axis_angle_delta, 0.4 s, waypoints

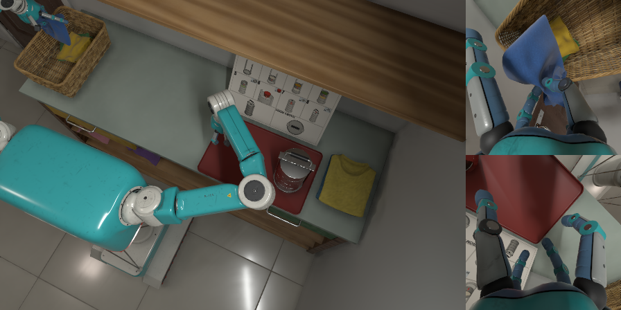R 403 -344 189, 1 0 -100, 19 98 0, 80, tips 0 -88 115, 44 0 123, 0 5 122, -45 0 123. L 532 466 251, 37 0 -93, -91 -21 -36, 2, tips 0 6 122, 96 0 109, 0 -9 123, -87 0 116. Base. Camera -44 -583 1330, 31 14 -94, 40 -92 0

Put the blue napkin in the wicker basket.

right position: 0.0 0.0 0.0; gripper: 7.9; thumb: 0.0 0.1 0.0; index: 0.1 0.0 0.1; ring: 0.0 0.0 0.0
left position: 10.7 0.4 -6.7; rotation: 0.16 -0.92 -0.35 10.6; gripper: 0.0; thumb: 0.0 -0.4 -0.2; index: 0.0 0.0 0.0; middle: 0.0 0.7 -0.4; ring: -0.3 0.0 -0.2
